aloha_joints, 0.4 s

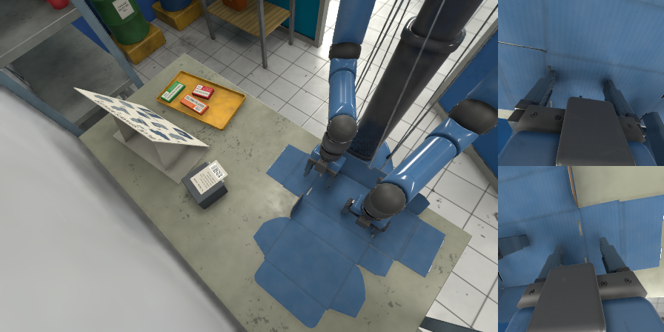R joints -24 -2 102 -8 -84 27, 464 -79 47, 32 -1 -95, -5 -100 0, 69. L joints -15 14 79 0 -93 12, 506 97 15, 1 0 -100, -6 -100 0, 94. Torso joints 785. Base. Camera 791 -15 820, -28 -34 -90, -57 81 -13
[-0.269, 0.244, 1.382, 0.000, -1.620, 0.208, 1.00, -0.419, -0.034, 1.788, -0.145, -1.461, 0.463, 0.74, 0.785, 0.000, 0.000, 0.000]

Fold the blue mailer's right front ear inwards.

[-0.267, 0.243, 1.340, 0.002, -1.585, 0.203, 1.00, -0.479, -0.156, 1.880, -0.228, -1.336, 0.540, 1.00, 0.784, 0.000, 0.000, 0.000]
